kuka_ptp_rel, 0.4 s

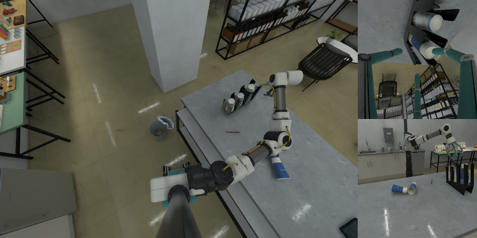R joints 72 75 -47 69 70 -83 -23, 583 -788 1280, 45 -19 -87, 88 24 41, 83, tips 0 -48 199, 41 24 199, -41 24 199. Torso joints 534. Base. Head -9 63. Camera 38 -23 2039, 45 -6 -89, -15 -99 -1

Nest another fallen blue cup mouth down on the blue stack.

PTP_REL {A1 -8.25, A2 14.20, A3 -6.42, A4 18.78, A5 2.80, A6 1.16, A7 -3.51}
GRIP(89.3)
